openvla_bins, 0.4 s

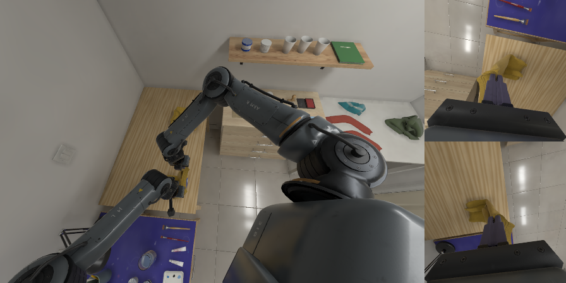R -166 138 801, 0 43 90, 100 8 -4, 3. L -178 269 737, 0 42 91, -100 -7 3, 3. Base. Head -56 65. Camera 1102, 0 -43 -90

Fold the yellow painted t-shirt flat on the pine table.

139 121 131 128 131 134 6 134 120 132 128 131 134 6 128 128 134 128 128
